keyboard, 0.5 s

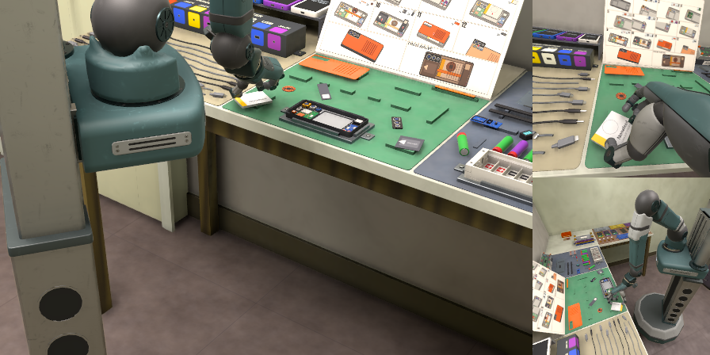R -25 737 1580, -27 84 48, 87 -1 50, 36, tips 15 12 115, 16 81 115, 6 43 71. Base. Camera 767, 0 51 86, 100 0 0

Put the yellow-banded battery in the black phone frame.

> d6 r5 w2 k6 q13 l14 x4 thumb 0 3 -2 index 0 -4 -5
